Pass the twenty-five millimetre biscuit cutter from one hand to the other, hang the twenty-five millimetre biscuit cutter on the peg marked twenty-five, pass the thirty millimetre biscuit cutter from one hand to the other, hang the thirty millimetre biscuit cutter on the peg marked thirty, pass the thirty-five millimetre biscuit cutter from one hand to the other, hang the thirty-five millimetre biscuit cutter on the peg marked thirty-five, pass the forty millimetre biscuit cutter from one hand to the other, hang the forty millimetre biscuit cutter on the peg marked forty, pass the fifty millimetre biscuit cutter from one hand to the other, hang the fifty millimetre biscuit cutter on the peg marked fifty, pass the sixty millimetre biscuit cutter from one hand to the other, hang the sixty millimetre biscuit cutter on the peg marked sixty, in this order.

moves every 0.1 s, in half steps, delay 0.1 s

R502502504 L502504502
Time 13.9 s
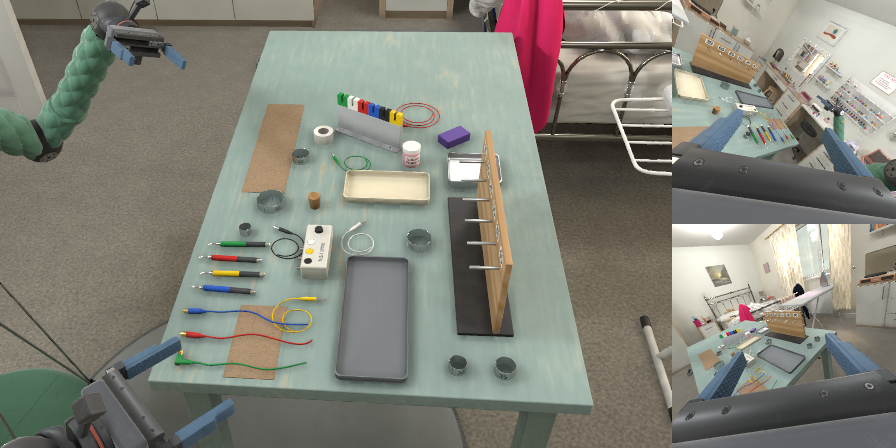C542 R452673376575507566566503425110e324754322 L401670567563507422431458441110e290762633

B500496499
B501484495
B502471492
B503461489
B504456487
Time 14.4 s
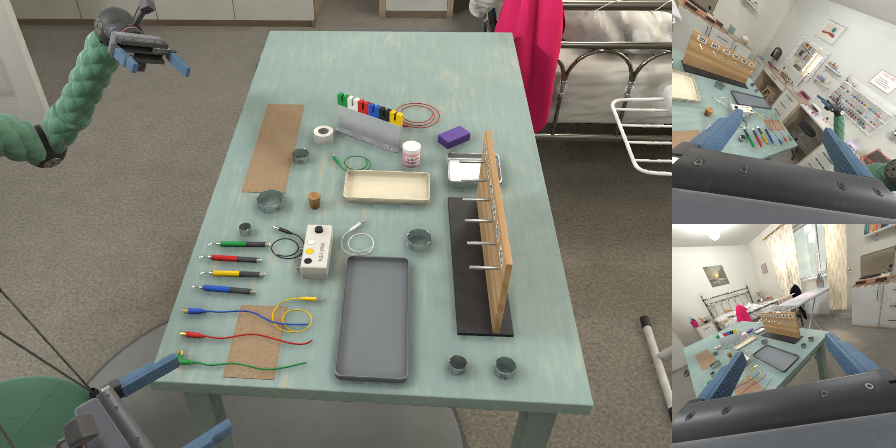C542 R454672365576507564564503423110e324754316 L405670557561507421430458442110e295762627

B503459488
B502466490
B502477493
hold
hold
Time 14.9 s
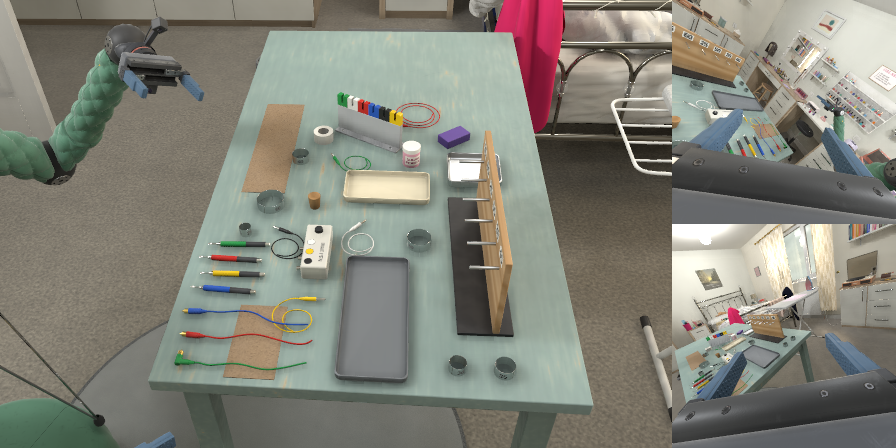C542 R456673341578507562562504421110e325754296 L415670534558507419428458444110e307763608

R502500506
hold
hold
hold
hold
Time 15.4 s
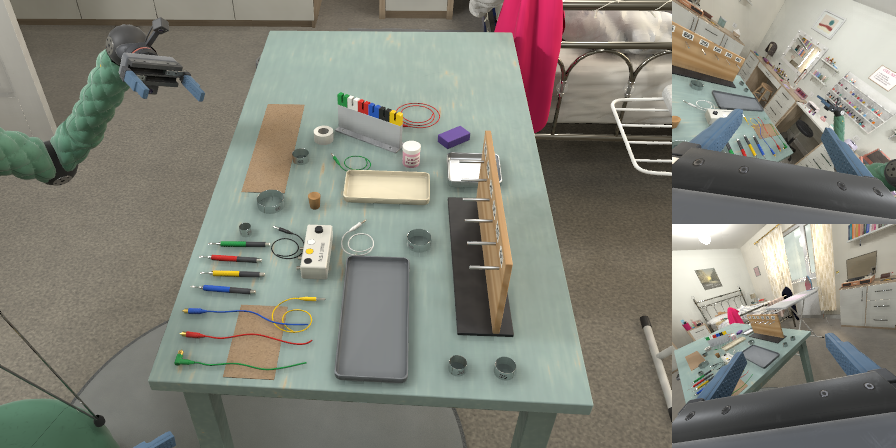C542 R456673341579507562561504421110e325754295 L415670535558507419428458444110e308762607

hold
R501502530502492510460 L508506502504494504460
R501504556506484520460 L516508500510488508460
R500504584511476528460 L522508500514482510460
R498504606513470534460 L528512499516478514460
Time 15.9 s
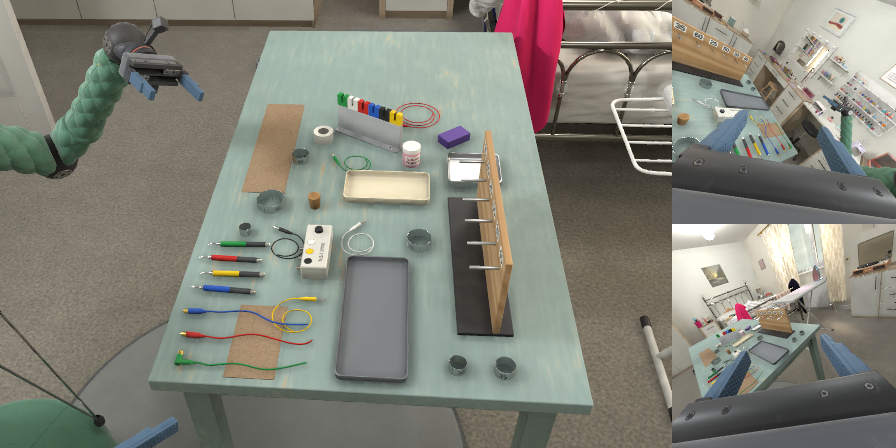C542 R456673353570514570568515429076e329748291 L417671534564515425435459436076e309757612

R497504616513466536471 L532512501520474516471
R495504618513464536500 L534512501524470517500
R493504616513466536500 L534512501524468517500
R493506614511466534500e551444477 L534512503524470517500
R493508616509466532500e558440481 L536514505524470517500
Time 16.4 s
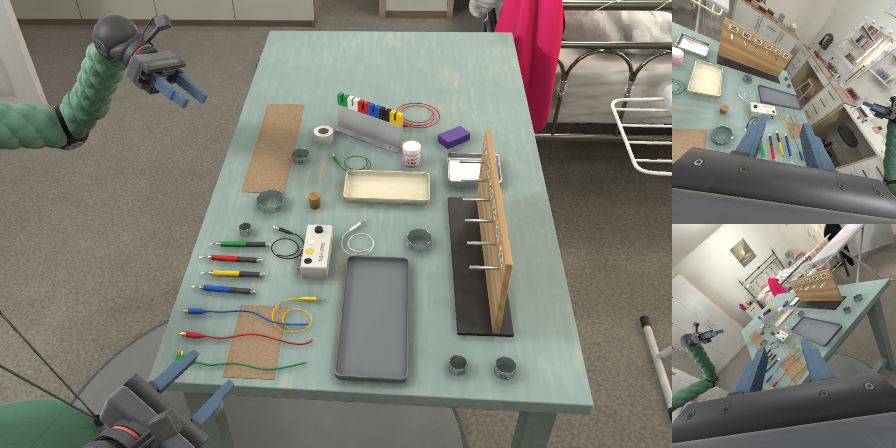C542 R454674381541523588576544453047e342735284 L426674534576538448459466415047e317744621

R493508612507470528500e560448491 L534514505524470517500
R492506600504474522500e554450493 L530512505522474515500
R494508588502476518500e548448493 L528510505518478514500
R494508582500478516500e550464503 L526510505518480514500
R494510580500480514500e550488515 L526512505518480512500
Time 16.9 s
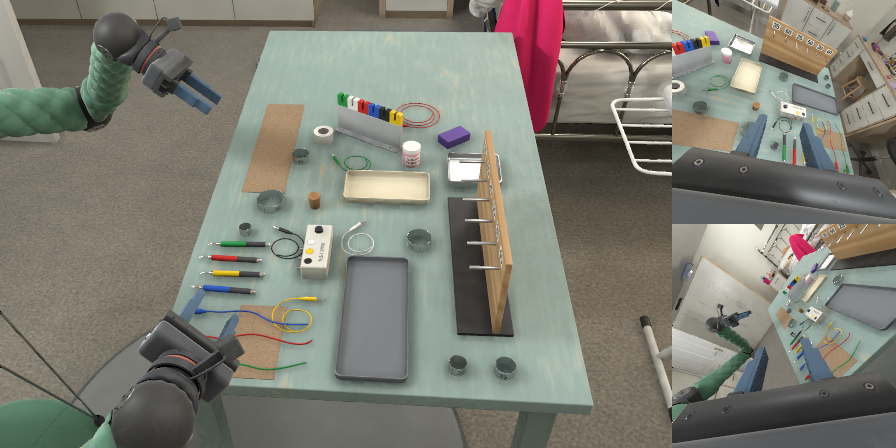C542 R451676410510526596573564476047e365716282 L435676535578559480488482402047e339730622

R496512578500482512500e555520535 L526514505518480512500
R498514576498482512500e557548553 L528514505518480512500
R494518590494480512500e567544562 L536516507524478513500e566446493
R492524598492480510500e571526558 L544522509528480515500e558418505
R490526602490480508500e573514560 L552530515528482511500e542402519
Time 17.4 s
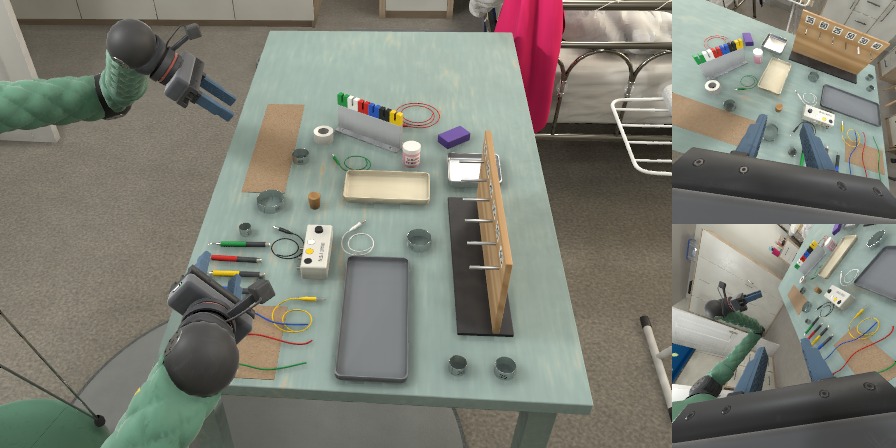C542 R449680433488529595569571487047e386727299 L444681536572569509508504400047e355717620

R488530604486480506500e574510564 L558536521528488507500e525404525
R488534604484482502500 L559542525522502500500e497430530
R488538602482484498500 L555544525514516492500e469472531
R488542602478486494500 L545546523504528486500
R488544600476488491500 L539544523498536482500
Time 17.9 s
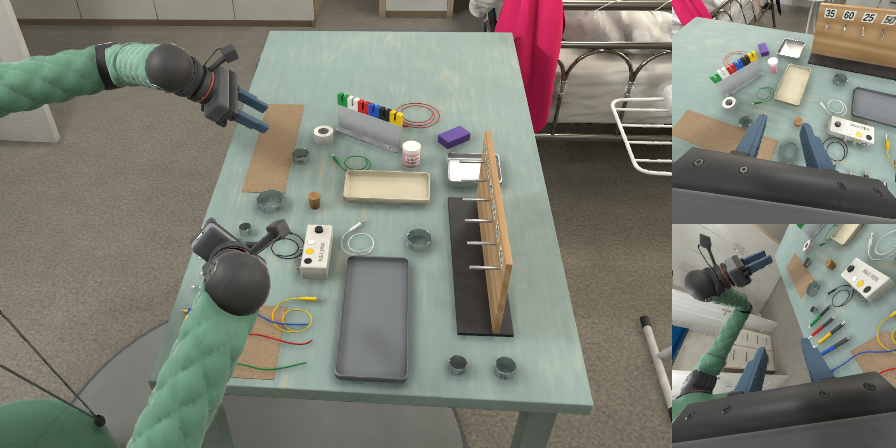C542 R445689458473541587569571488047e404730317 L458690541573565520507521403047e355704625

R488552600474488485500 L530540521492540482500
R490556594472490481500 L522534518490542482500
R490558590469494475500 L516532514488542482500e411520532
R490560588467496469500 L514528514486540482500
R492564584467496465500 L510526512486538484500
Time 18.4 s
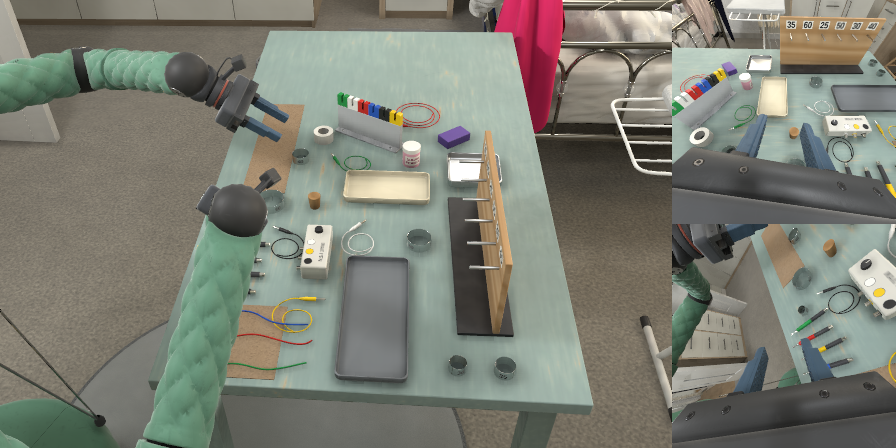C542 R442703485476567570582552478047e422727339 L464699546584553486474515405047e334710633

R492566582465496459500 L508524512488538484500
R494566574465496457500 L506520510488534486500
R495558562469498459500 L504516508488528488500
R497546546477498465500 L504512504492522490500
R499532530483498474500 L502508502494516494500
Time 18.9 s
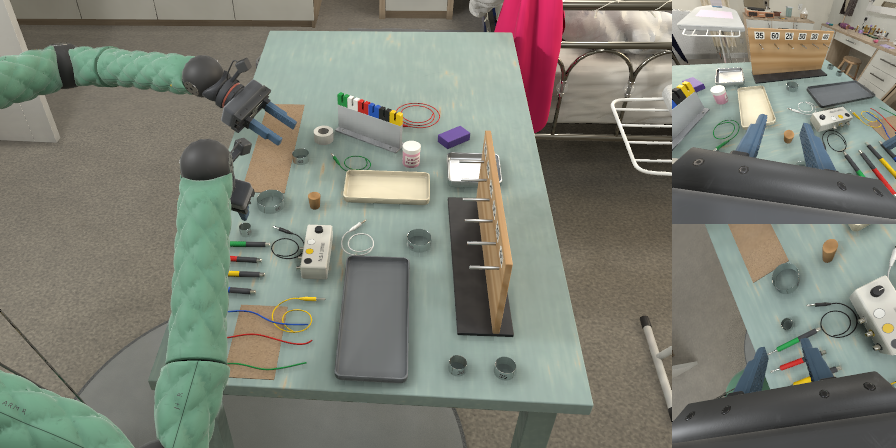C542 R439720506504589545595510471047e435719363 L466704550581540456449510415047e321710638

R500518514492498486500 L502504502496508496500
R502506504498500496500
L504504498500502500500
hold
R502504500
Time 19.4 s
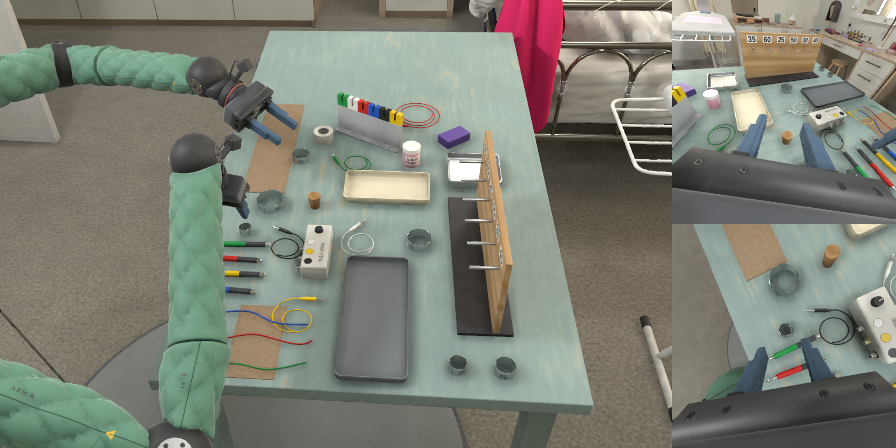C542 R439722508512591540596500471047e438717369 L466705550579537451444510418047e319709639

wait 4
R504504498 L504504498
R506506496 L506506496
hold
hold
R502504500
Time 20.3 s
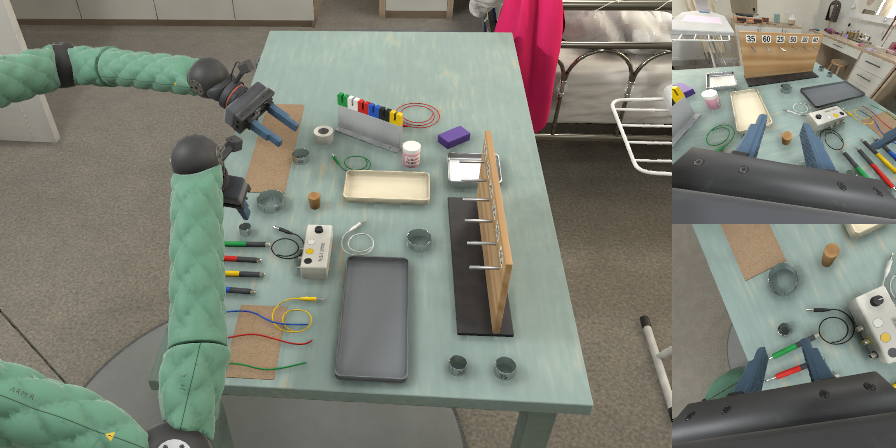C542 R439723508512591540596500471047e438717368 L466705550579537451444510418047e319709639

hold
R502506500
R506520506
R508536514
R508548520
R508552522
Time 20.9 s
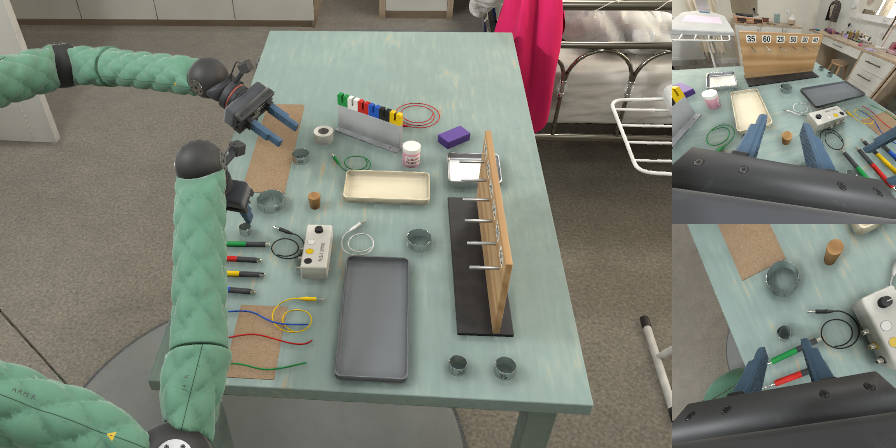C542 R440728510512591540596500471047e437719370 L466705550579537451444510418047e319709639

R510548520
R508544518
R506536514
R504532512
R504524508
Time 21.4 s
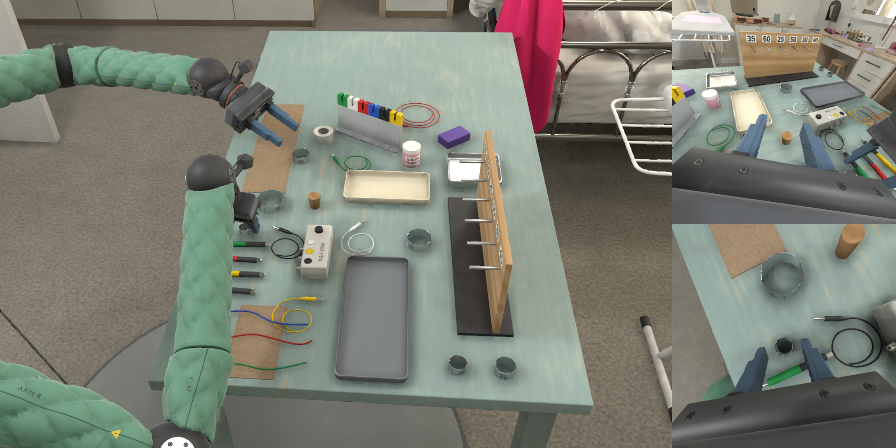C542 R442739516512591540596500471047e435724373 L466705550579537451444510418047e319709639

R504516506
R504510502
hold
hold
R502504498500500500468
hold
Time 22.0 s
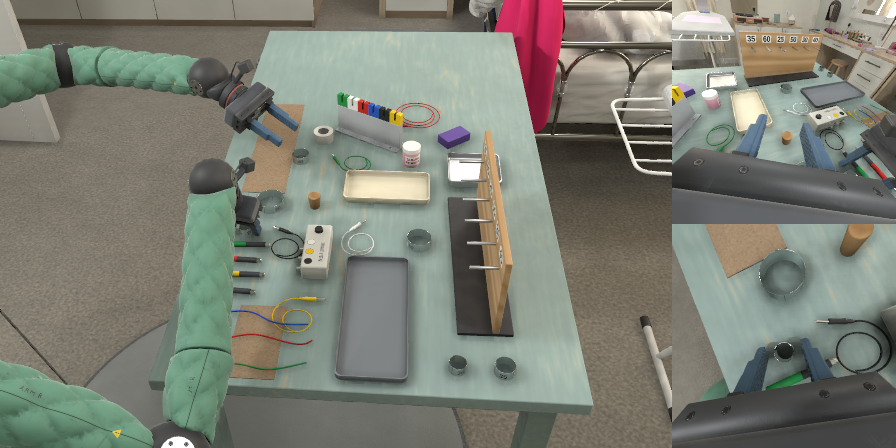C542 R442742517512591540596500471047e435726374 L466705550579537451444510418047e319709639

R502502500
hold
hold
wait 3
R502484494 L506504490
R502460488 L510504482
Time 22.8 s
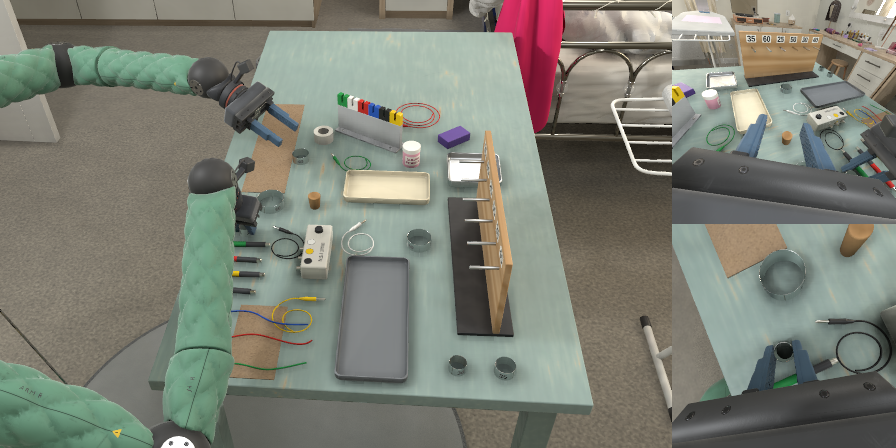C542 R442740516512591540596500471024e435725374 L466705549579537451444510418047e320709639

R512440484504502508500 L513504474
R526432483508504514500 L515506468
R544446485513506522500 L519506458e522506489
R558468489517508528500 L521506454e526508487
R564480491519510528500 L523506449e530514483
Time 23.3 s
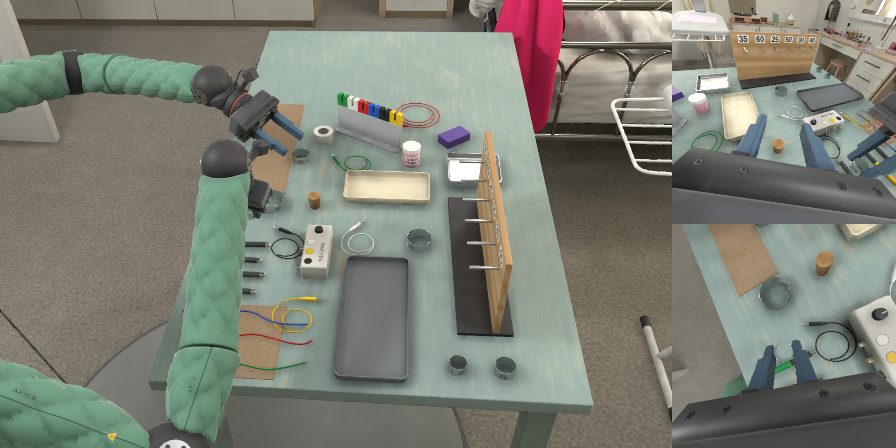C542 R449726513503589546594514468024e437721371 L470706541579537451444510418047e326713636

R566478493519510528500 L523508447
R566476493519510530500 L523506447
R564478493519510530500 L523506449
R566478493519510528500 L523506447
R566476493519510528500 L523506449
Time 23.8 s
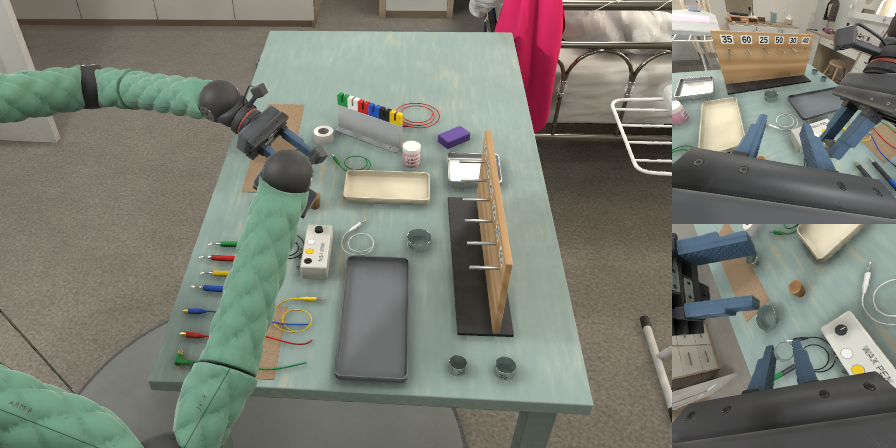C542 R466719511484577561582544465024e434724369 L475707527579537451444510418047e337719628

R566476491519510528500e496514506 L521506454e532510479
R566476491519510528500 L519506458
R562480493517510526500 L515506464
R554480495515508524500 L513506468
R544484495512506520500 L511504474
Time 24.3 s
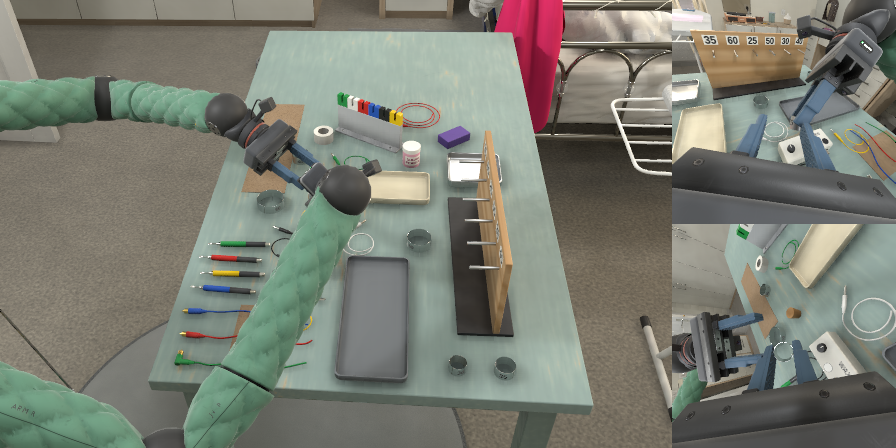C542 R483711509472561575565569468024e434728373 L480708515579537451444510418047e347724621

R532492495508504512500 L508504482
R518496498504504506500 L506504490
R508502500502502502500
R502504500
L502504500
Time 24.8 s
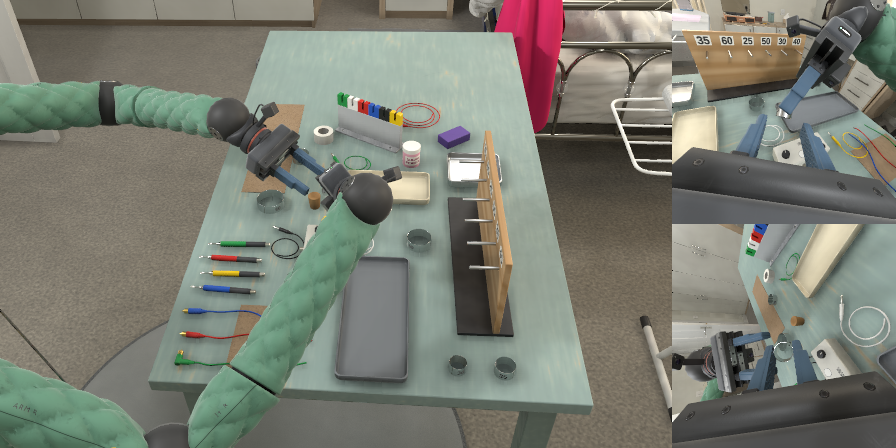C542 R488709508470554579558576470024e434728375 L481708512579537451444510418047e350725618

hold
hold
L516510492
L528514483
L532516479
L528514483
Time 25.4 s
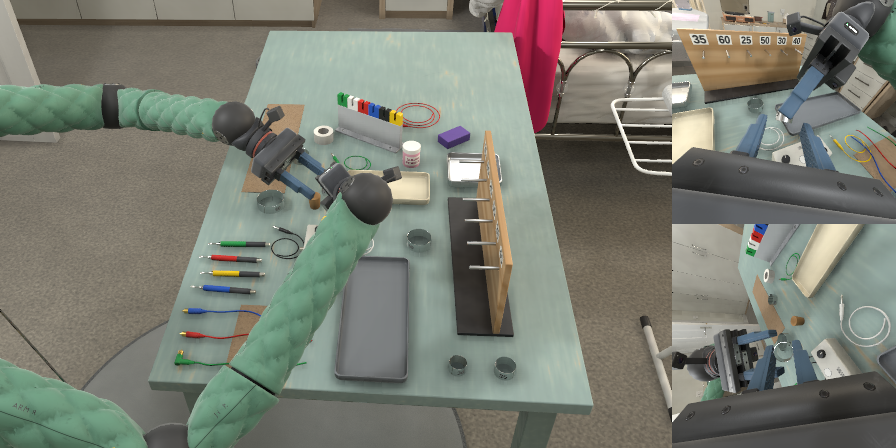C542 R488709508470554579558576470024e434729375 L485709510579537451444510418047e353726616

L524512487500498500500
L516510492
hold
L504504498
L504504500500500500468
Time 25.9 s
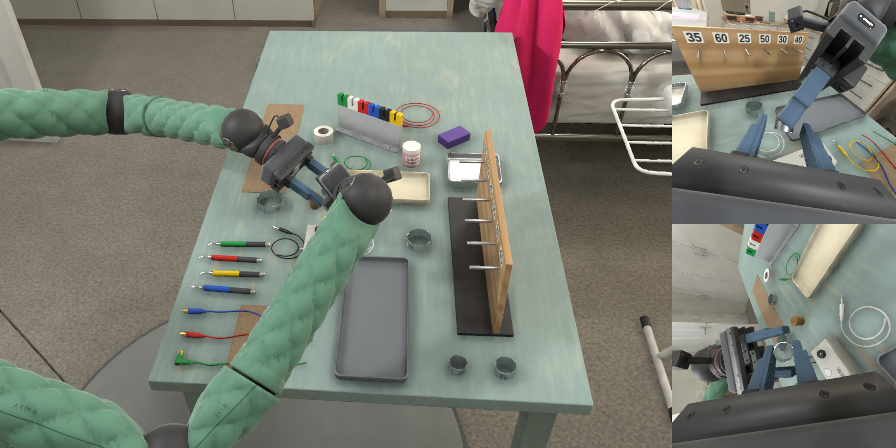C542 R488709508470554579558576470024e434728375 L489711507579537451445510417047e356728612

hold
hold
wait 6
L502504502
hold
hold
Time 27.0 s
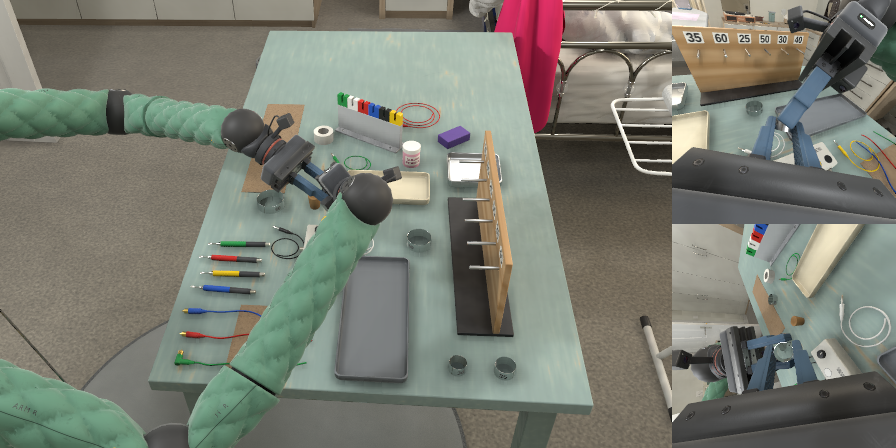C542 R488709508470554579558576470024e434729375 L489711507579537451444510417024e356728612

hold
R504504498500500500523
hold
hold
hold
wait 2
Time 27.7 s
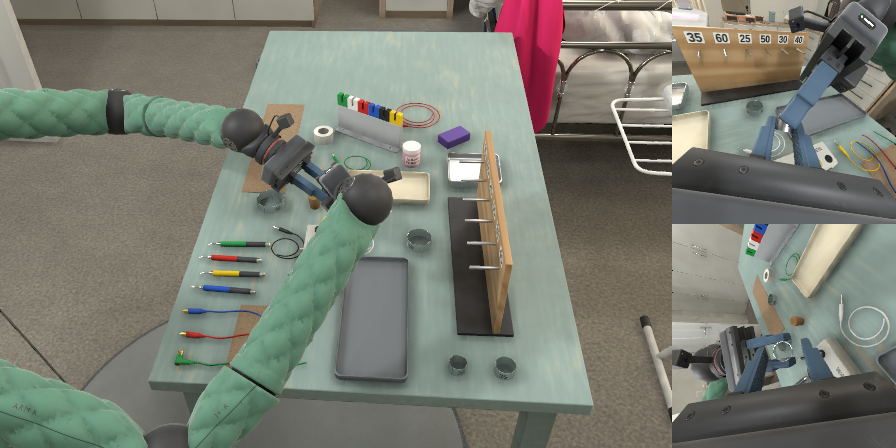C542 R488709508470554579558576470047e434729375 L489711507579537451445510417024e356728612

R506496492 L498502502
R511484474 L492498506500500502500
R523480451496504498505 L496496506502498504500
R536488431490510496500 L514500502502494510500e514482500
R544502421486516494500 L534504495502490514500e534482485
R548518421480520490500 L550506493504486518500e549482473
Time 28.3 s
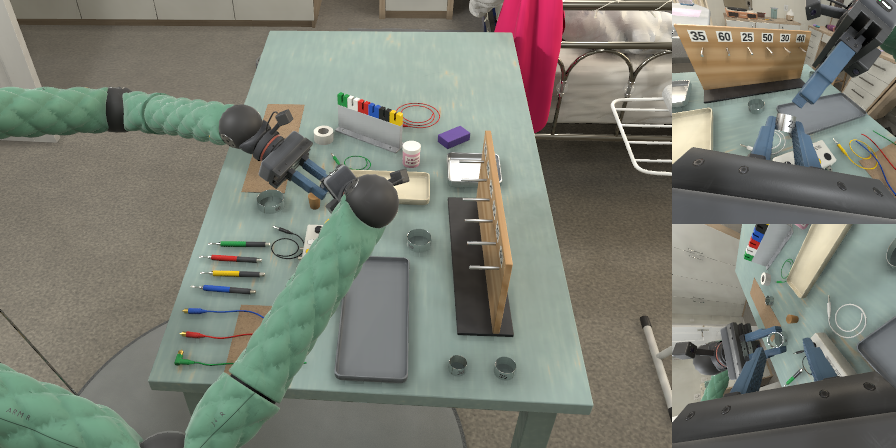C542 R492705498474557578558574465052e434725368 L489710508579540453446509416024e357727613

R546530429478524489500 L556508493504484520500e555480467
R548530429478526487500 L558506493504484522500
R548530425476526487500 L558506493504482522500
R546528425476524487500 L556506493506482522500
R546528427476524489500 L556506493506484522500
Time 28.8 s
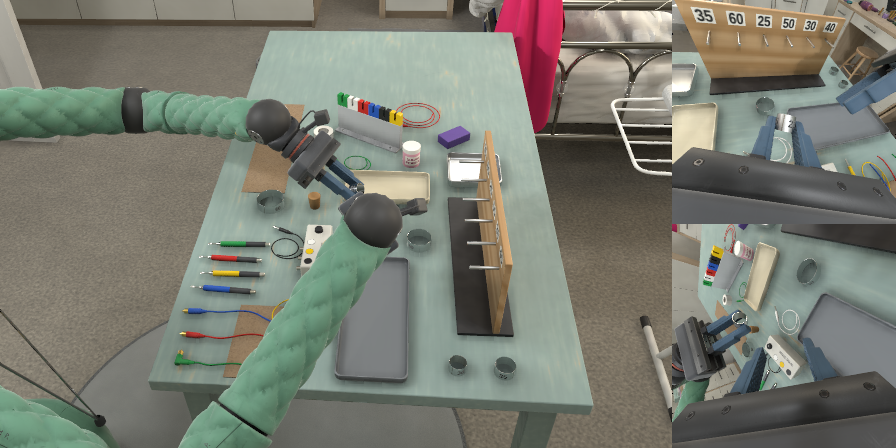C542 R505711478498574568554558439052e433717352 L503711506576556466457503410024e373722602

R546528429476526489500 L556506495504484522500
R546528427476526487500e487478452 L556506495504482522500
R544528427476524487500 L554506495504482520500
R544526427476524489500 L554506493504484520500
R544524427478526489500 L554506493504484520500
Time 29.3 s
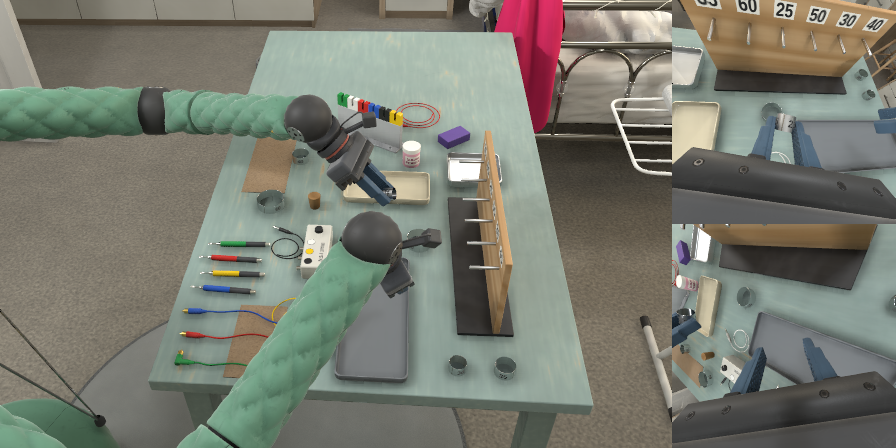C542 R518718457521586547543535417052e430711341 L518712504567572480472500404024e389713588

R544526425476526487500 L554504493504484522500
R544524427476524487500 L552506495504484520500
R544524427478524488500 L550504495504484518500
R538524433480524488500 L542504495504486516500
R533520443480520490500 L534504497502490514500
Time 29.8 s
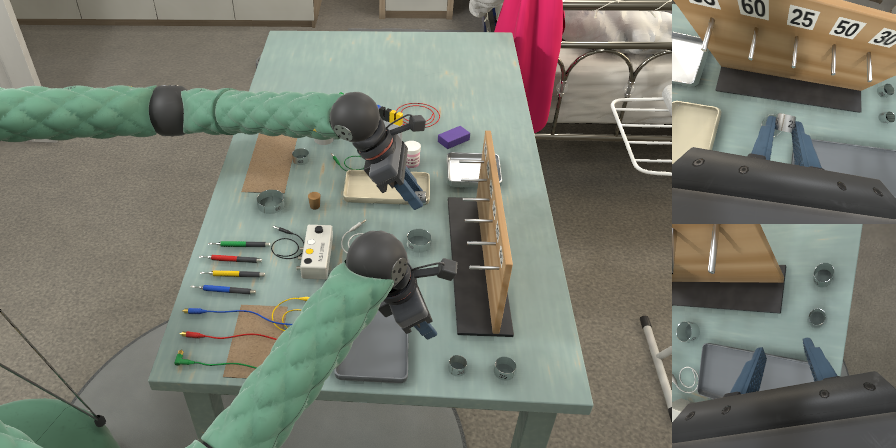C542 R529724436539589521524512404052e429707335 L532713502554584492487499401024e403703571

R525514459486514492500 L526504499502492510500
R516510478492508496500 L516502502502496506500
R508506490496504498500 L508502500500498502500
hold
hold
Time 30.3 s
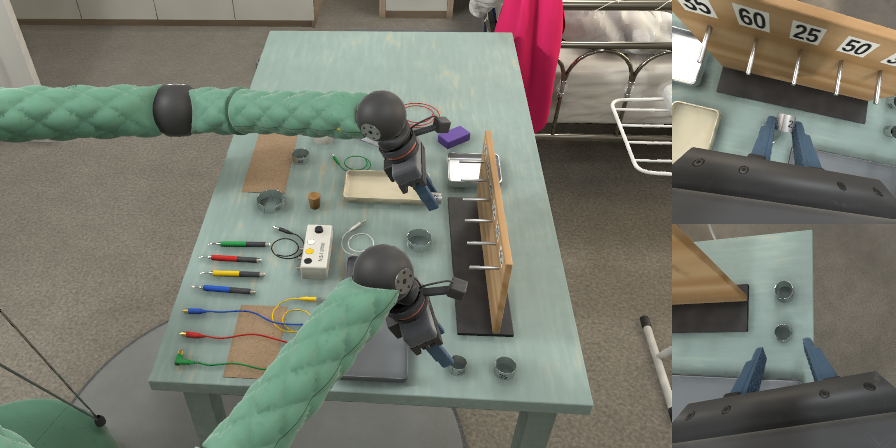C542 R535727425547588506513500401052e428706333 L538712501547588497493500400024e408697563

hold
hold
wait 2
R500502506 L502504504
hold
hold
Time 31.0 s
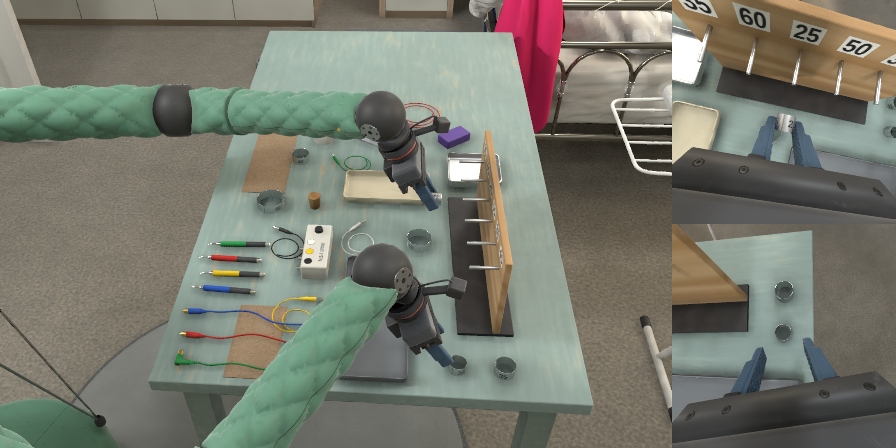C542 R535727426546588506513500401052e428706333 L538712501547588497493500400024e408697563

R502504502
hold
R502506502 L504504502
R510516504 L520502500
R518528506 L542500497
R522538503 L554502497
R522540503 L556502497
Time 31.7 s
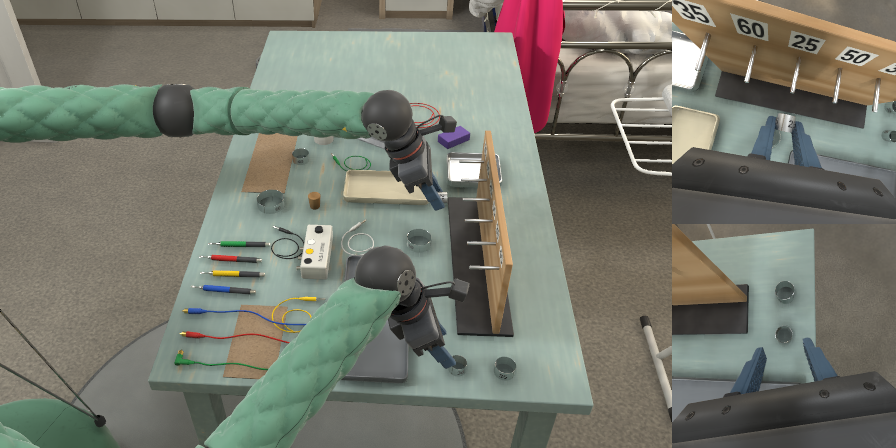C542 R537730426546588506513500401052e429707335 L542712501547588497493500400024e410695559

R520538504 L554502497500500500500
R518532506 L552502499
R516528504 L548502499
R512524504 L540506499
R510520504 L526510501
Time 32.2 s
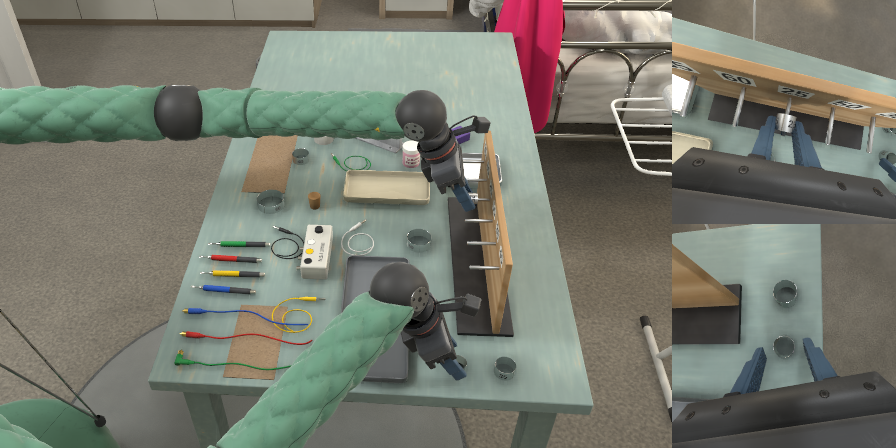C542 R542739427546588506513500401052e429710338 L557712499546589497493500400024e417686541

R508514504 L516516502500500500510
R504508502 L508514502
L504508502500500500504
R502504502
hold
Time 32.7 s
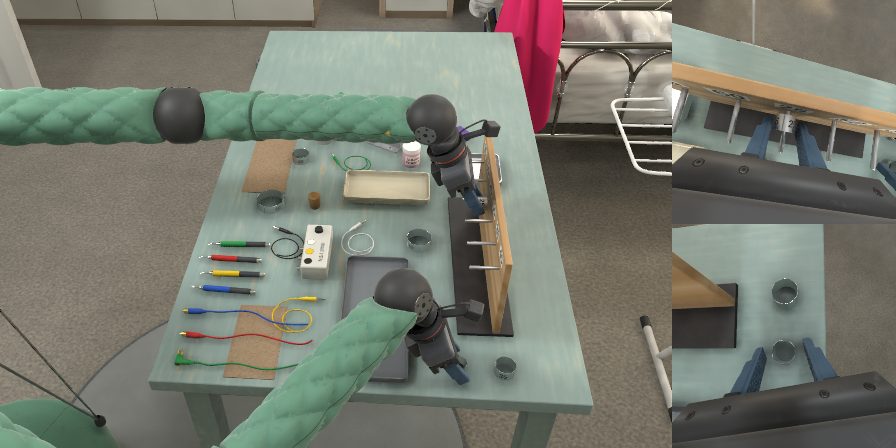C542 R543741427546588506513500401052e429711339 L559714499546589497493500400033e418685539

hold
R502504502498500500468 L504504502500500500505
hold
R502502502
hold
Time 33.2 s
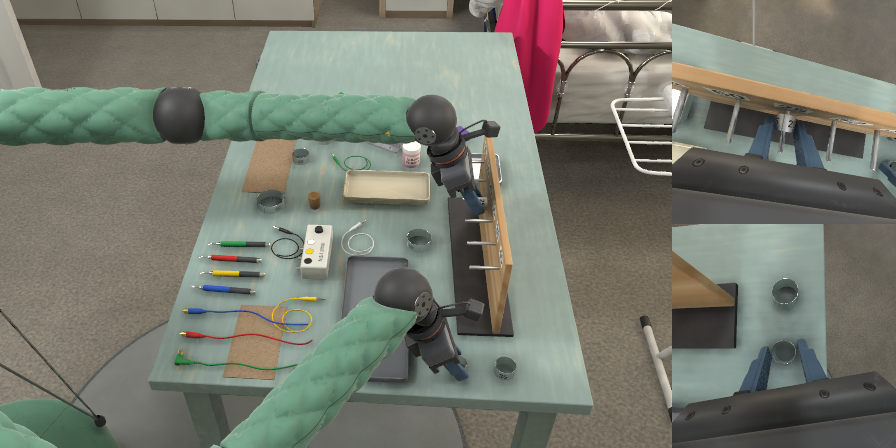C542 R543742427546588506513500401029e429711339 L559714499546589497493500400033e418685539

hold
hold
hold
hold
hold
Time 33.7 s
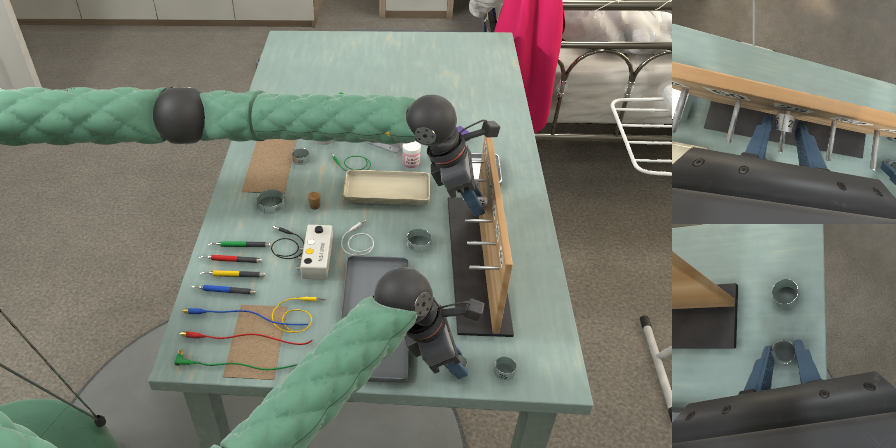C542 R543741427547588506513500401029e430710339 L559714499546589497493500400033e418685539

hold
hold
R496482500 L484492504
R490458502502500502500 L464478503
R486436508508498504500 L452468495496506496500
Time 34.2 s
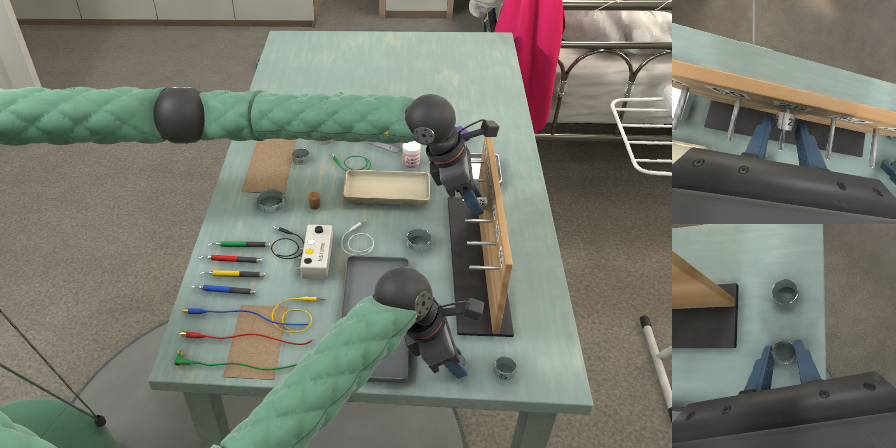C542 R543740427547588506513500401029e430710339 L558713499546589497493500400033e417686542

R484428514514494508500 L448466483494514492519
R492440520524490509500 L463474469492522490500
R501460526530488511500 L481486452488528488500e485532528
R505472528532488513500 L489492446486532486500
R505472530530488513500 L491492450488530484500
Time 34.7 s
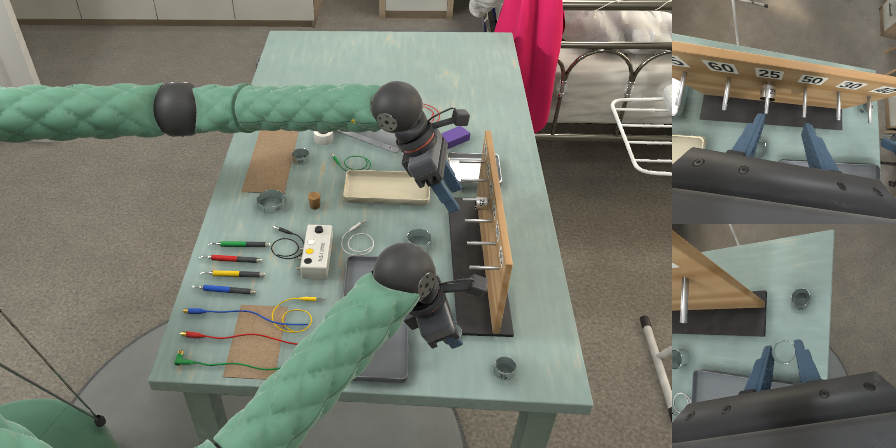C542 R539723431539589524519518403029e430707337 L547705492552584484478495403052e412694555

R503468532530488513500 L489488452488530484500
R501468530530488513500 L485488450488532484500
R501468528532488513500 L485488450486532484500
R503468528532488513500 L487488450486530484500
R503468526530490513500 L487490450488530484500
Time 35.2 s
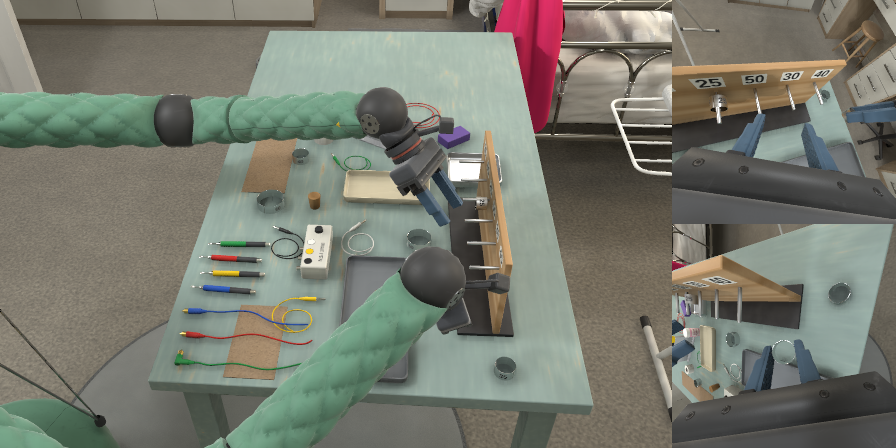C542 R540713439524581553525548416029e431709341 L543701478555572459449490414052e409702558

R503466528530488513500 L485490448488530484500
R503466528530488513500 L485490450488530486500
R503466526530490513500 L485490452488530486500
R503466524530490511500 L485488454488528484500
R502470522526490511500 L487490458488526486500
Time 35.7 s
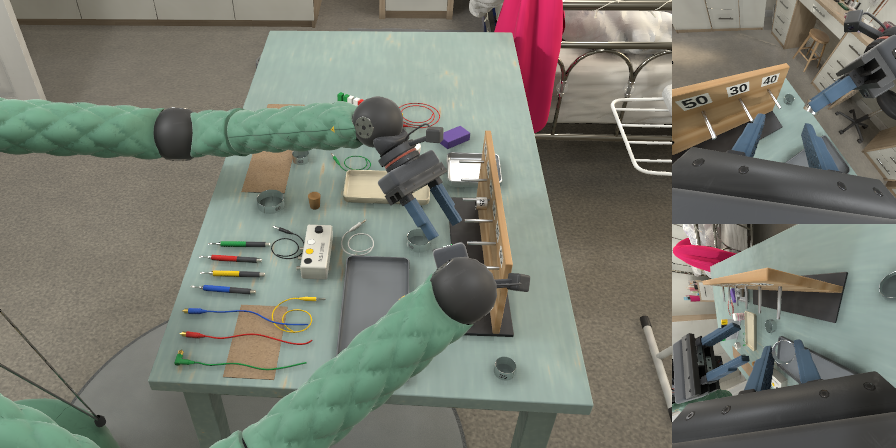C542 R540703445507564576525573436029e434712349 L538697463550559437426491433052e408708555

R502478518520492510500 L489496470490520490500
R502486514514494506500 L494496480494514494500
R502494508 L498500490498508496500
R500500506502500500500
hold
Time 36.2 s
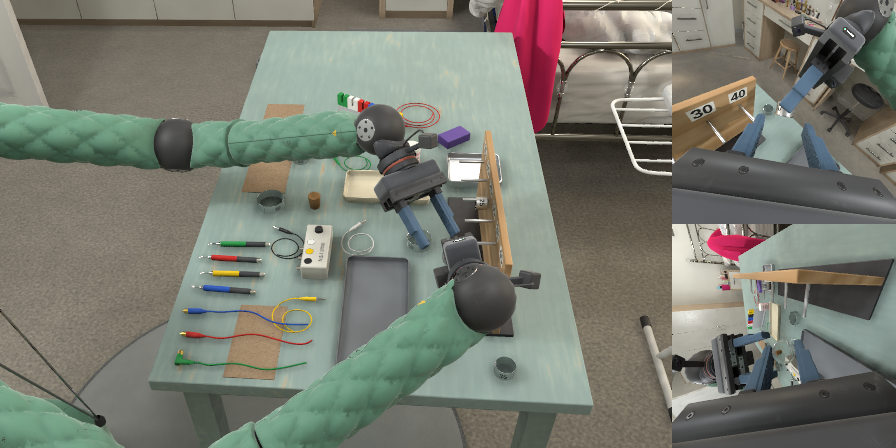C542 R540697449498550586523584452029e435713354 L535695455543550425415494447052e408712551

R502504502
hold
hold
hold
hold
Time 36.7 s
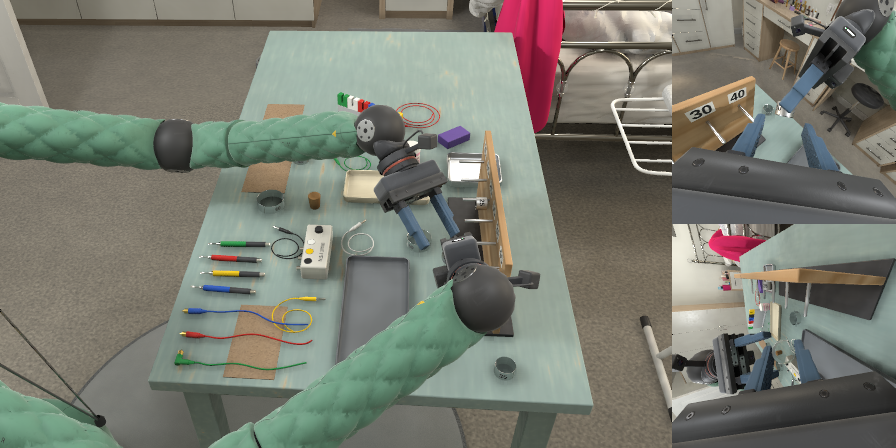C542 R540697449498550587523585452029e435713354 L535695455543550425415494447052e408712551

hold
hold
hold
L510510490
L517516478498500502500
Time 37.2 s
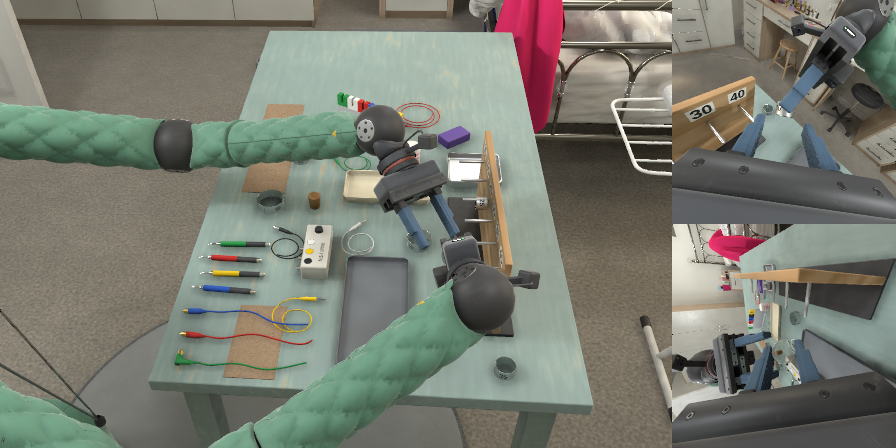C542 R540697449498550587523585452029e435713354 L535695455543550425415494447052e408712551

L517520474
L515520476
L514516484
L510512490
L506506496
